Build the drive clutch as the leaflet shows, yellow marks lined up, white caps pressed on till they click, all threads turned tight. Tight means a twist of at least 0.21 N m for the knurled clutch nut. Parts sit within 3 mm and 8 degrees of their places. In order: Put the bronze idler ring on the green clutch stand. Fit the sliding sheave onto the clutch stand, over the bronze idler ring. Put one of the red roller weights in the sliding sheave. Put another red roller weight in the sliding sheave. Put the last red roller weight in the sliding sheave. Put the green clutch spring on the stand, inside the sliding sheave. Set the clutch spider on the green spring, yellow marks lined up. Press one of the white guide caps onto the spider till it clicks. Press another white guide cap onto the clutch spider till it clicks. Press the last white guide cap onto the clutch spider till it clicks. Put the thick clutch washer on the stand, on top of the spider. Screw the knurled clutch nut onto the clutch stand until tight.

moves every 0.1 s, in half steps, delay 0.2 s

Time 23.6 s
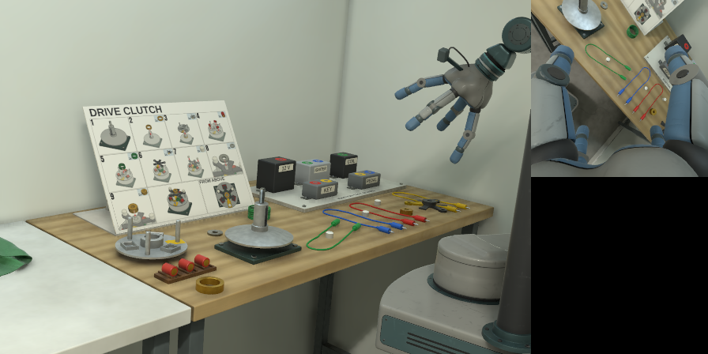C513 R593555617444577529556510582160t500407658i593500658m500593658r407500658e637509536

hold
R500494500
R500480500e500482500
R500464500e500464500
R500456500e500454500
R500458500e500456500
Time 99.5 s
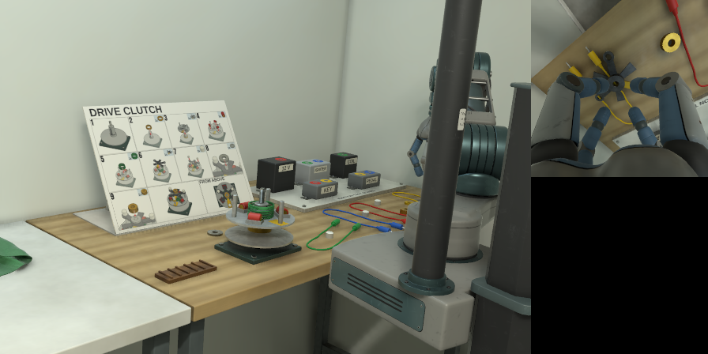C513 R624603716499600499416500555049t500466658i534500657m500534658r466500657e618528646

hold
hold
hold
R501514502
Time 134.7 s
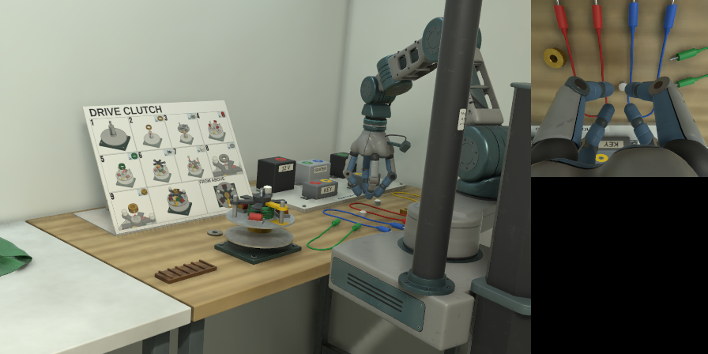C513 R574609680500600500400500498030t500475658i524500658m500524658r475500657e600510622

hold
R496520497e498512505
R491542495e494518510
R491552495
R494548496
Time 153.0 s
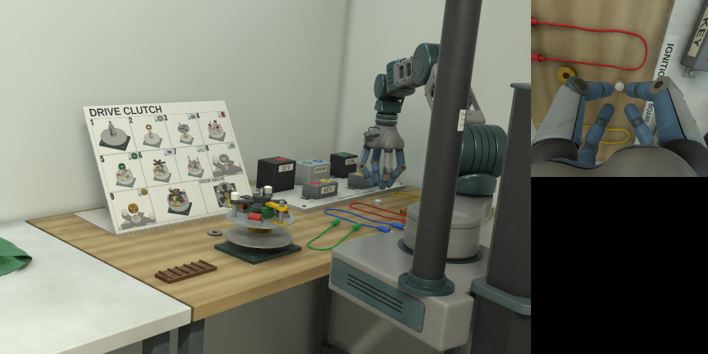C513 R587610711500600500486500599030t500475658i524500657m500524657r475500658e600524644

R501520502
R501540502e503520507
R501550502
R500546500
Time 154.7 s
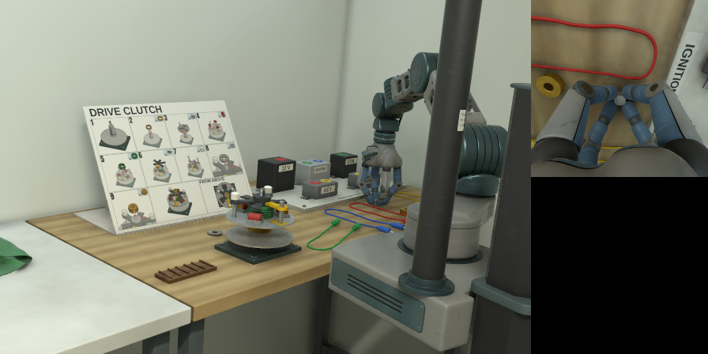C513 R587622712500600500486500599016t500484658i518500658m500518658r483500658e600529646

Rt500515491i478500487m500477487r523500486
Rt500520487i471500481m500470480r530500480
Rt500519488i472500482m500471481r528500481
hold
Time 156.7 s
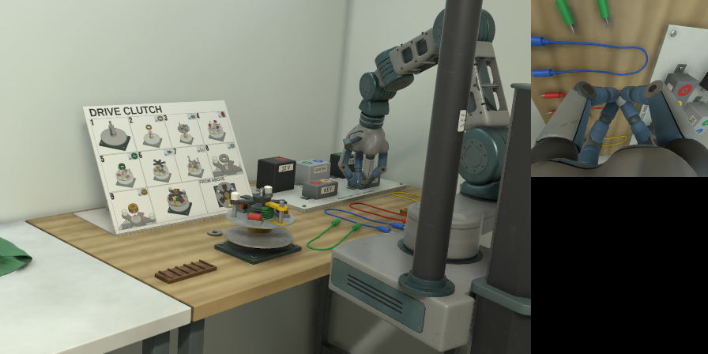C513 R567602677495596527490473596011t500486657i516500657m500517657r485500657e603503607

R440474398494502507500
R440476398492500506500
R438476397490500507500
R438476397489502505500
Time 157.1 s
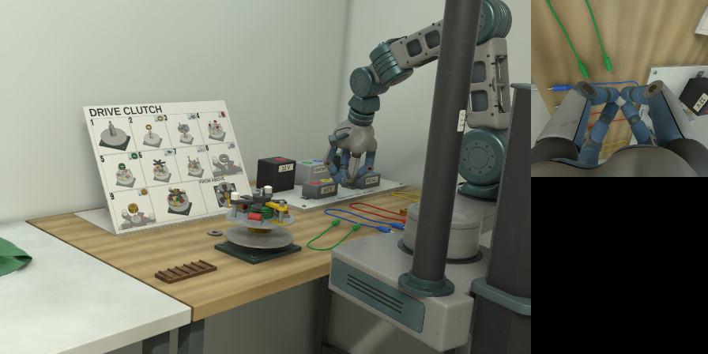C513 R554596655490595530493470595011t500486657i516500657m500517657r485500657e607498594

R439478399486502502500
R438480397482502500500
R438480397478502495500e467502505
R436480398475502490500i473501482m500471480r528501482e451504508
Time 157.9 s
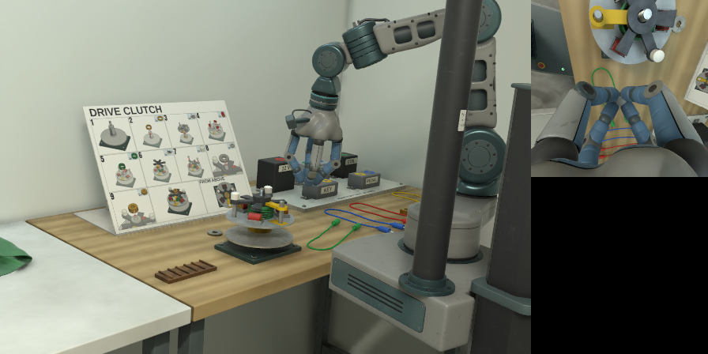C513 R528587611492599509497491600011t500486657i516500656m500516657r485500657e600498592

R455504428493500494500
R472516456
R488526479t500518490i473501483m500471481r528501482
R497520493
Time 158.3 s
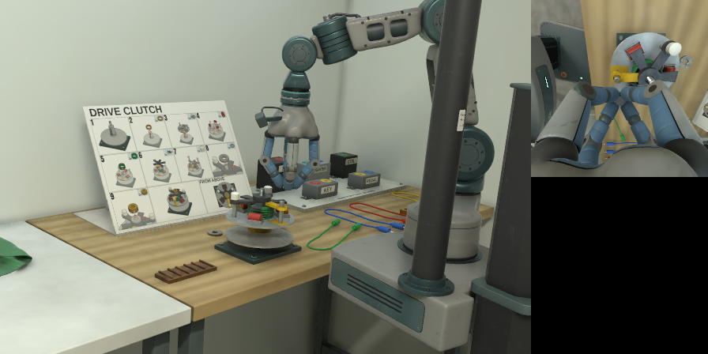C513 R517586593500600501497499600011t500486657i516500656m500516657r485500657e586499593

Ri473501483r528501482
Ri473501483r528501482
Ri473501483r528501482
Ri473501483r528501482
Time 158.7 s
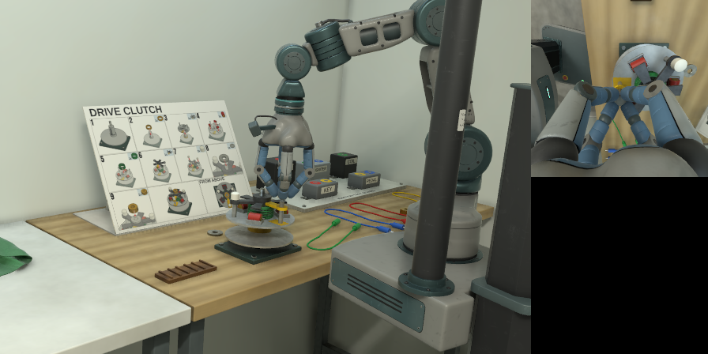C513 R515590590500600500497500600011t500486657i516500656m500516657r485500657e583500593

R501500502i473501483r528501482
R502502504i473501483r528501482
R502506504i473501483r528501482
R501514502i473501483r528501482
R500518500i473501483r528501482
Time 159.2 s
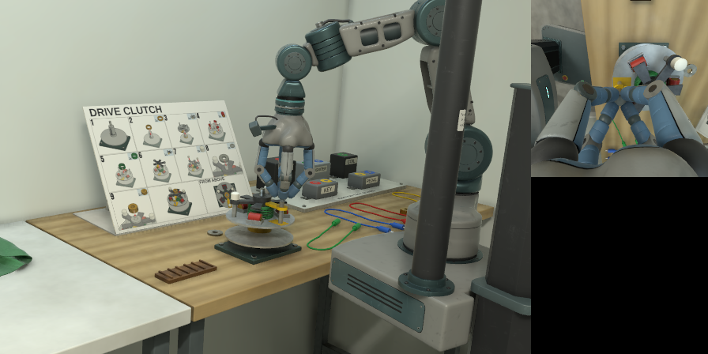C513 R516590590500600500497500600011t500486657i516500656m500516657r485500657e583500593

R500520500i473501483r528501482
R500516500i473501483r528501482
Rt500517490i473501483r528501482
R499510503i473501482r528501482
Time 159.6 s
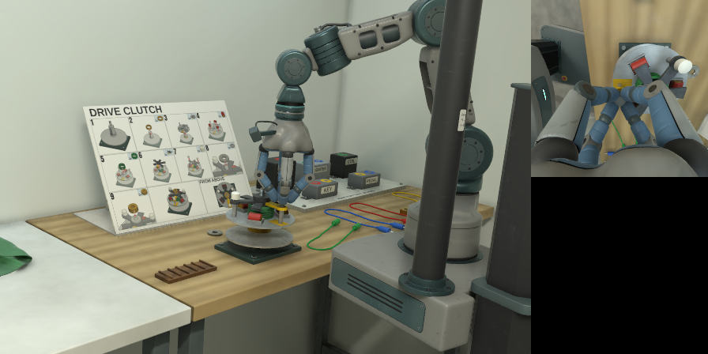C513 R516593590500600500497500600011t500486657i515500656m500516657r485500657e583500593

Ri473501483r528501482
Ri473501483r528501482
Ri473501483r528501482
R500506500i473501483r528501482
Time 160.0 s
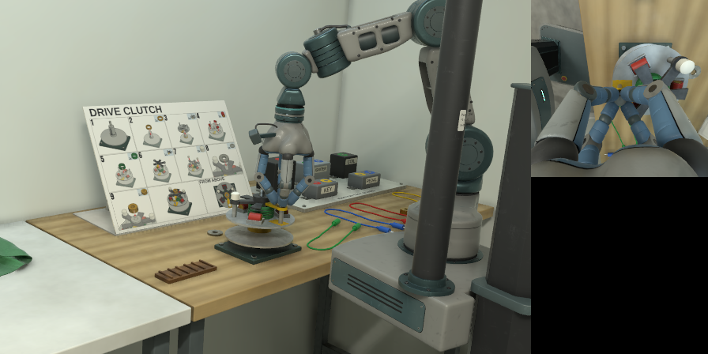C513 R516594590500600500497500600011t500486657i516500656m500516657r485500657e582501593

R500512500i473501483r528501482
R501520502i473501483r528501482
R499526503i473501483r528501482
R497530504t500519489m500473483
R497530504
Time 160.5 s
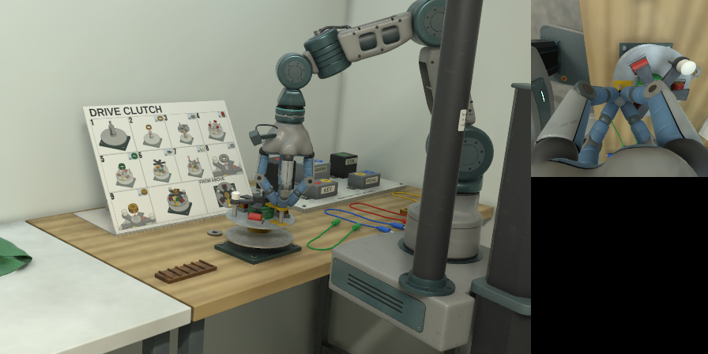C513 R516594590499600500497500600011t500486657i515500656m500516656r485500657e582501593

R498526505
R498514505
R498504505
R498494505
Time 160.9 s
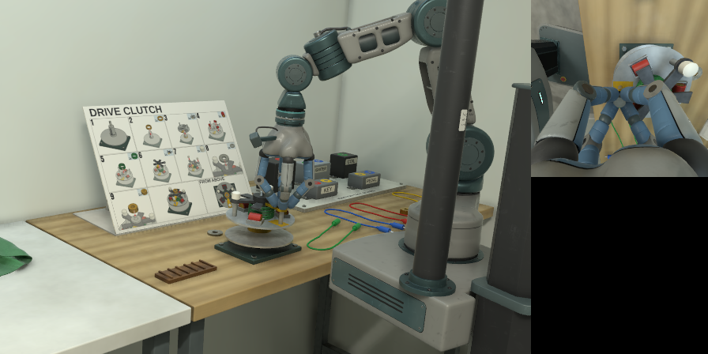C513 R516595590499600500497500600011t500486657i515500656m500515656r485500657e582501593

R499486503
R500488500
hold
Ri472500482m500472482
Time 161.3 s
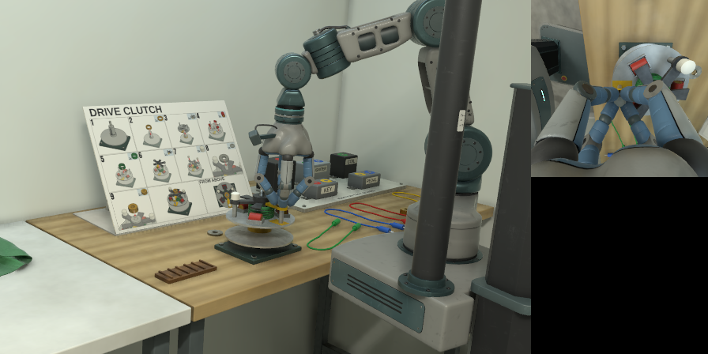C513 R516594590500600500497500600011t500486657i515500656m500516657r485500657e582501593

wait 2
R500498500
R500502500t500514492i479500487m500478487r522500487
Rt500505497i492500496m500492496r508500496
Rt500499500i501500500m500501500r499500500
Rt500497500i503500500m500503500r497500500
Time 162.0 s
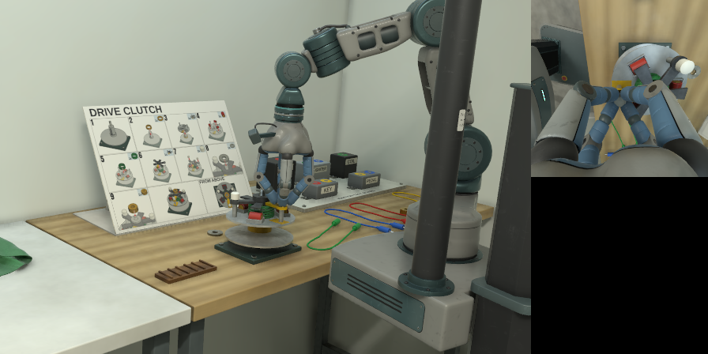C513 R516594590500600500497500600012t500486657i516500656m500516657r485500657e582500593

Rt500496500i505500500m500505500r496500500
hold
Rt500498500i502500500m500502500
Rt500498500i501500500r498500500
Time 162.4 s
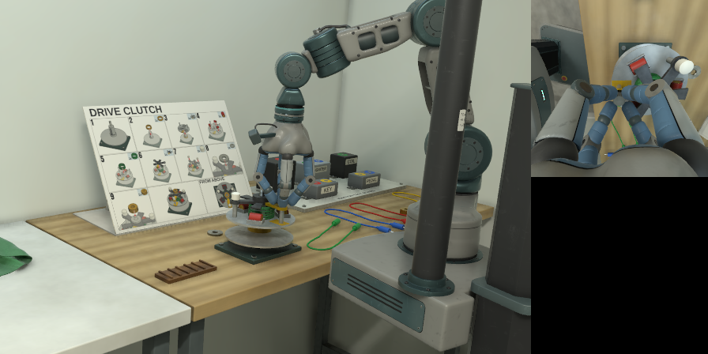C513 R516594590500600500497500600018t500482657i518500657m500519657r481500658e582500593

Rt500498500i501500500r498500500
Rm500501501
Rt500498501i501500501
Ri501500501r499500500
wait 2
R500480500
R499458503
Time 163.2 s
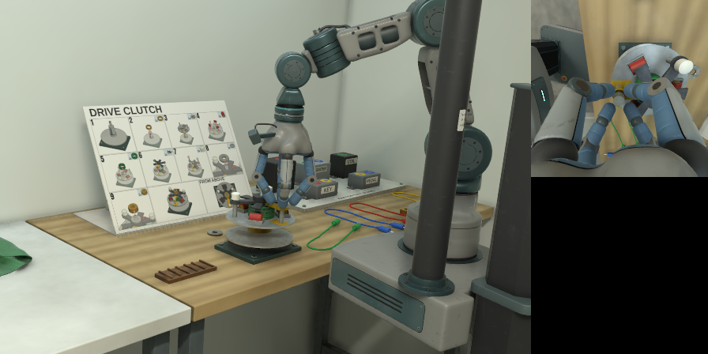C513 R516594590500600500497500600026t500477658i522500658m500523658r478500658e582500593

R486446513503500505500
R467450529505500511500t500495500i505500500m500505500r495500500
R443470552513500523500t500491500i509500500m500509500r491500500
R423494570519500531500
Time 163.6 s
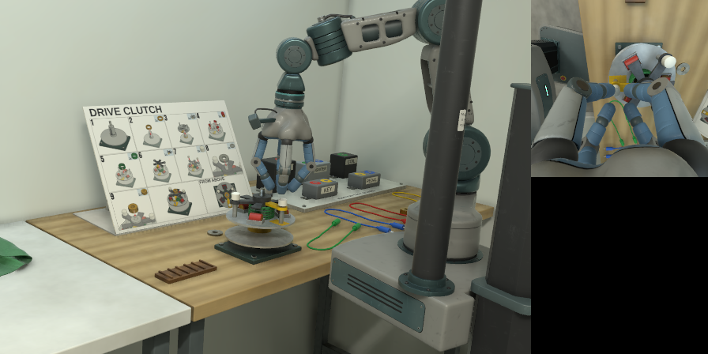C513 R513585592497600501497499600026t500477658i522500658m500523658r477500658e584500594

R412516580516500525500e460516504
R408536581
R409558579498500496500
R414572572491500482500
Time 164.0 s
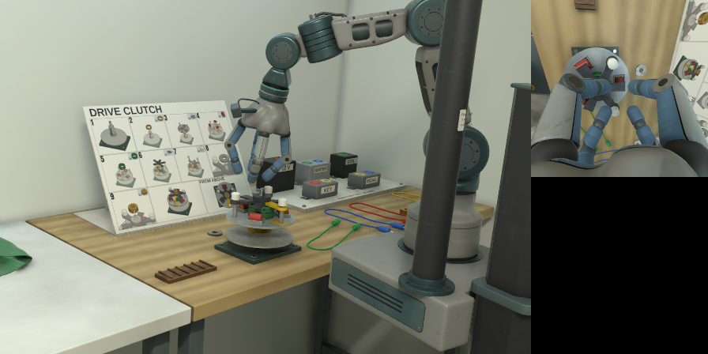C513 R497585607481598511498489599043t500469658i531500658m500531658r469500658e580501595

R433584559485500474500
R454590542485500474500
R477576522490500483500
R492552506
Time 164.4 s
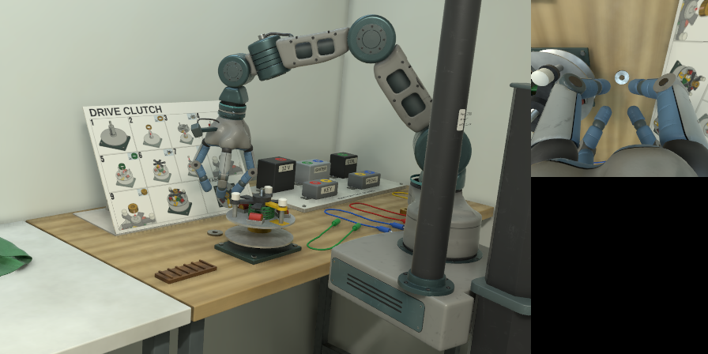C513 R482600620495600503497497600044t500469658i531500658m500531658r469500658e555511603

R500526500
hold
hold
hold
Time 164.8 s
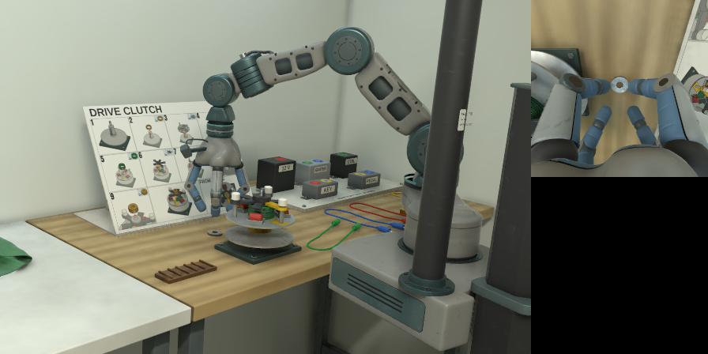C513 R480610622500600500497500600044t500469658i531500658m500531658r469500658e545518607

R501520502
R501540502
R501550502e493524503
R503546501
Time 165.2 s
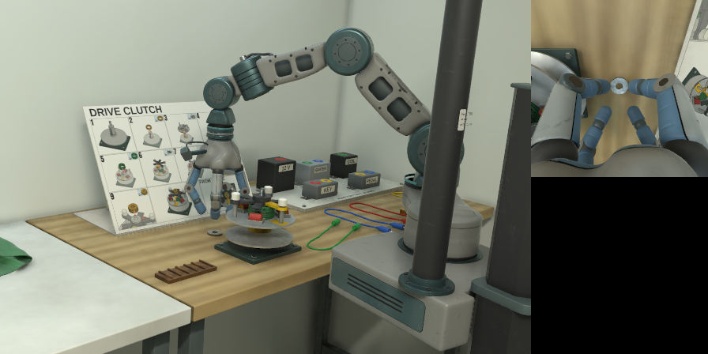C513 R480614622500600500497500600044t500469658i531500658m500531658r469500658e544519607

R502538499
R500528500
R500514500
R500504500
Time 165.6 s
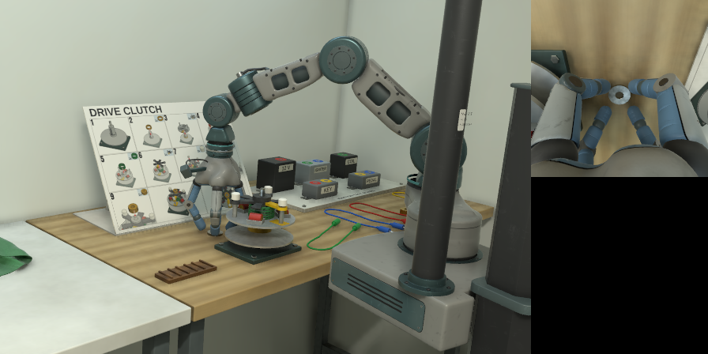C513 R480621622500600500497500600044t500469658i531500658m500531658r469500658e543523608

Rt500506500i494500500m500494500r505500500
R500502500
Rt500506500m500494500r505500500
Rt500506500i494500500m500494500r505500500
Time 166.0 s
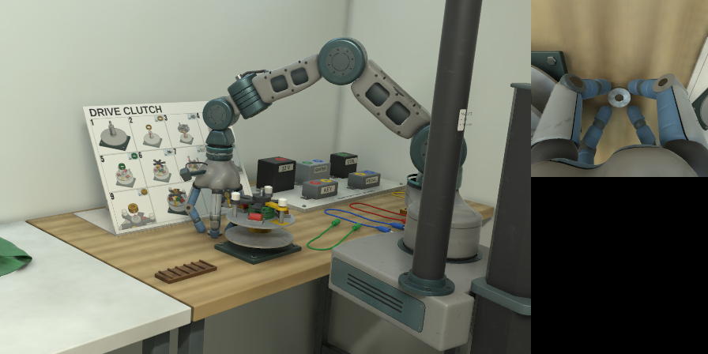C513 R480622622500600500497500600039t500471658i529500658m500529658r470500658e542523608

Rt500506500i494500500m500494500r505500500
Rt500506500i494500500m500494500r505500500
Rt500501499i499500499m500499499r505500499
Rt500504498i495500498m500494497r504500498
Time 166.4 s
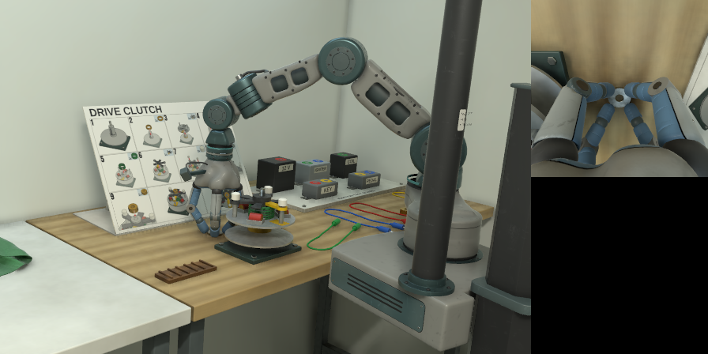C513 R480622622500600500497500600027t500478658i522500658m500524659r476500658e542523608

Rt500507496i491500495m500490495r507500496
Ri491500496
Rt500505498r506500497
Rt500503499i494500498m500494498r505500498
Rt500504499i493500497m500493497r506500498
Rt500505498i492500496m500491496r507500497
R500494500i491500496m500490496r508500497
R500476500t500506497i490500495m500489495r510500495
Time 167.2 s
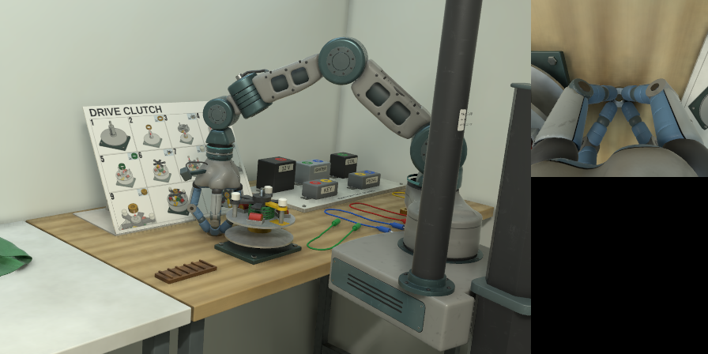C513 R480622622500600500497500600017t500482656i517500656m500518656r482500655e542523608

R502448499501500502500t500507497i488500494m500488494r511500495
R506422495503500505500t500508496i487500493m500487493r512500494
R515404486507500510500i486500493m500486493r513500494
R526394476509500514500
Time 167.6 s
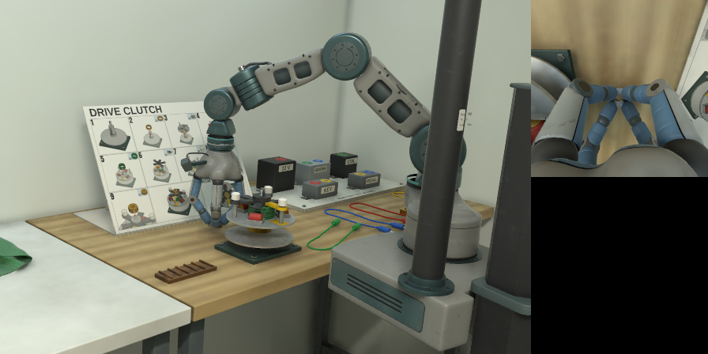C513 R480615622499600501497499600017t500482656i517500656m500518656r482500656e544521607

R541394465507500510500
R552404455
R562420444498500496500t500509495m500485492r514500492
R569436436492500488500
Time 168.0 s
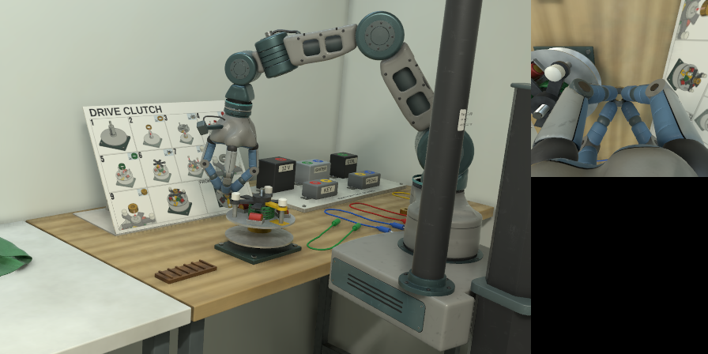C513 R487593617491599506498494600016t500482656i517500656m500518656r482500656e559509602

R568460439490500485500
R559488448493500486500
R542510462496500491500
R523526478
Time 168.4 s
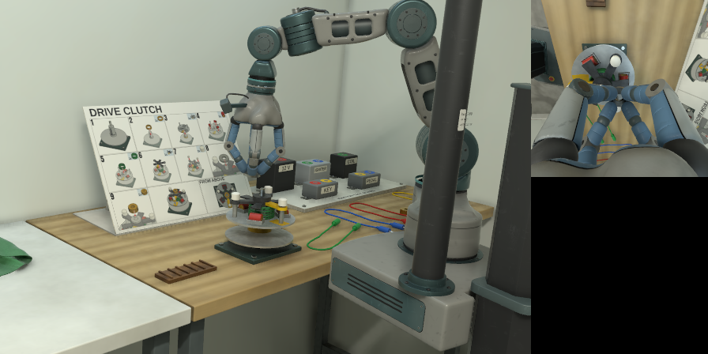C513 R500582604497600502497498600016t500482656i517500656m500518656r482500656e572502598

R507526492
R502516499
hold
hold
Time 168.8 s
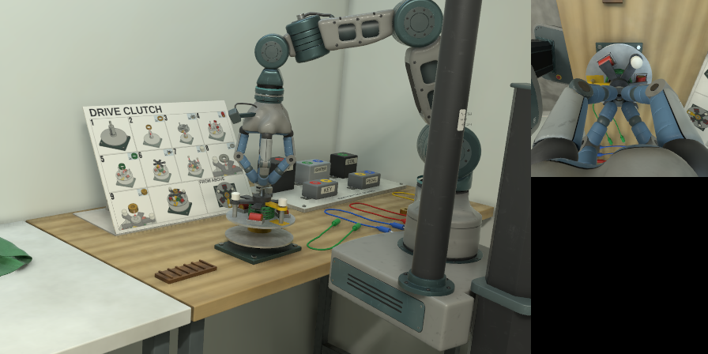C513 R505586600500600500497500600016t500482656i517500656m500518656r482500656e575501596

hold
R500506500e499508498
R500512500
R500516500
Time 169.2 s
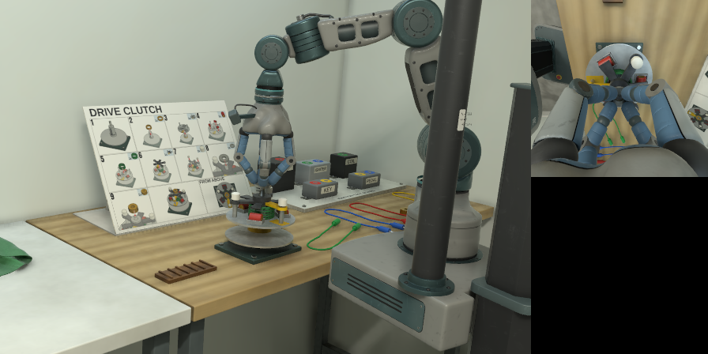C513 R505586600500600500497500600016t500482656i517500656m500518656r482500656e574502597

R500516500
R500516500
R500514500
hold
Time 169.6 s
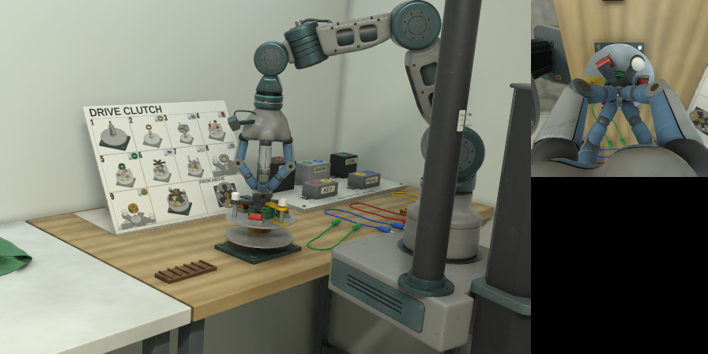C513 R505590600500600500497500600016t500482656i517500656m500518656r482500656e574503596

hold
hold
R500504500
R500506500
hold
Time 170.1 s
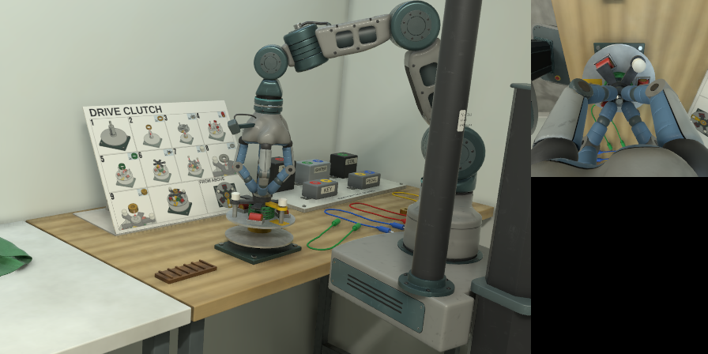C513 R505591600500600500497500600016t500482656i517500656m500518656r482500656e573503596

hold
R500492500
R500478500
R500468500
R500468500
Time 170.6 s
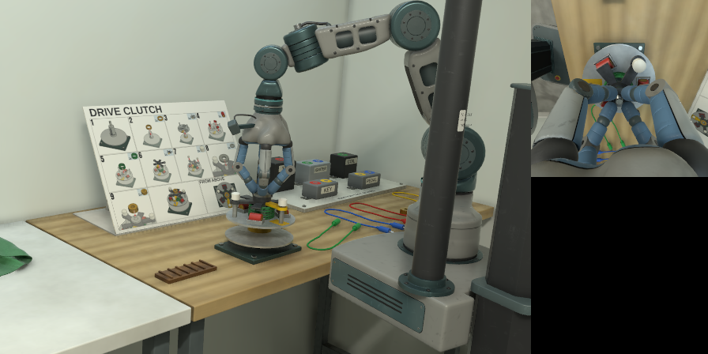C513 R505590600500600500497500600016t500482656i517500656m500518656r482500656e574503596

R500482500
R500494500
hold
hold
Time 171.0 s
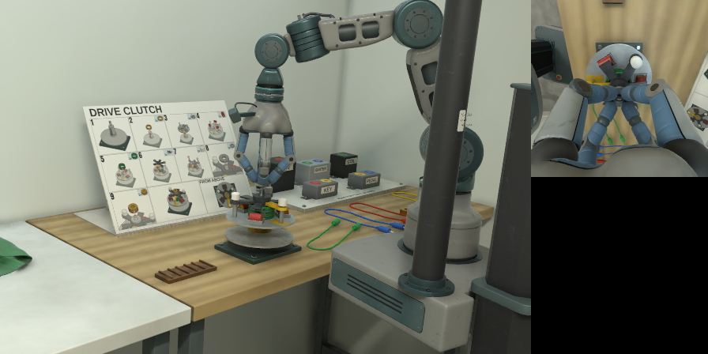C513 R505585600500600500497500600016t500482656i517500656m500518656r482500656e575502596

R501508502
R503516501
R502520499
R500518500
R500518500
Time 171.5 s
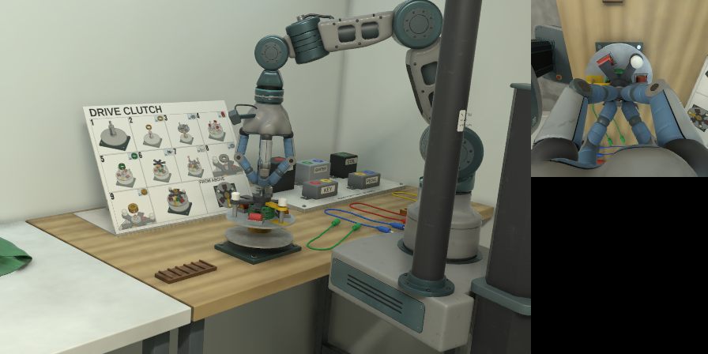C513 R505587600500600500497500600016t500482656i517500656m500518656r482500656e574502596

R500516500
R500510500
hold
hold
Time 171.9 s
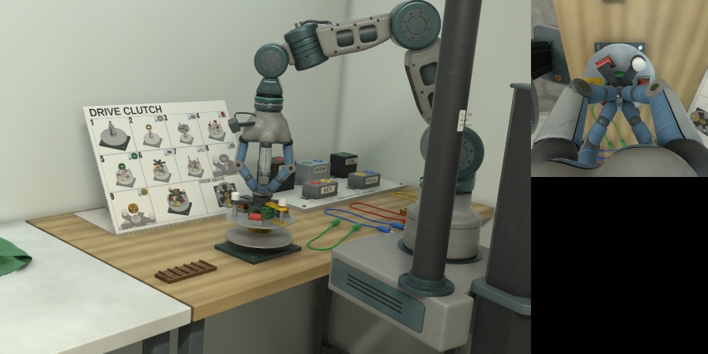C513 R505591600500600500497500600016t500482656i517500656m500518656r482500656e573503596

hold
R500502500
R500506500
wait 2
R500492500
R500478500
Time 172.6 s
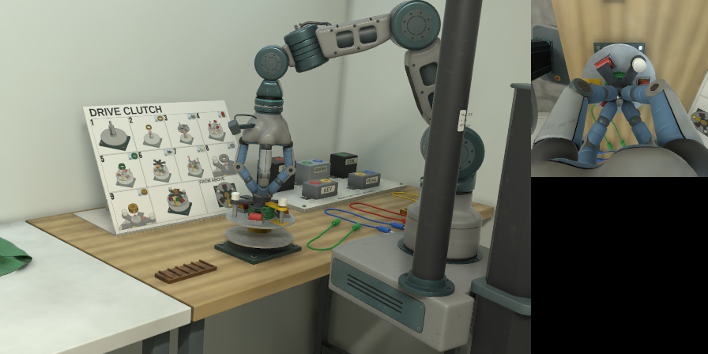C513 R505591600500600500497500600016t500482656i517500656m500518656r482500656e573503596

R500468500
R502470499
R500482500
hold
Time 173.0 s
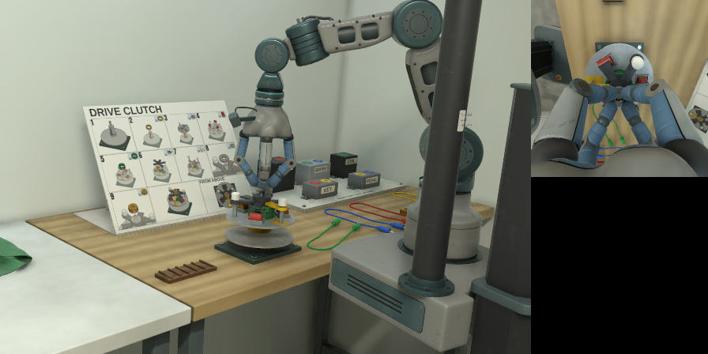C513 R505586600500600500497500600016t500482656i517500656m500518656r482500656e575502596

hold
hold
R501506497
R501514497
R500520500
